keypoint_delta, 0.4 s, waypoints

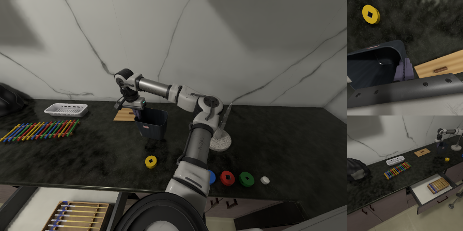R -194 441 465, 5 100 0, -97 5 23, 2. Base. Head -14 43. Camera 1479, 0 68 73, 100 0 0

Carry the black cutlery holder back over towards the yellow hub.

R503546508497500500506500498
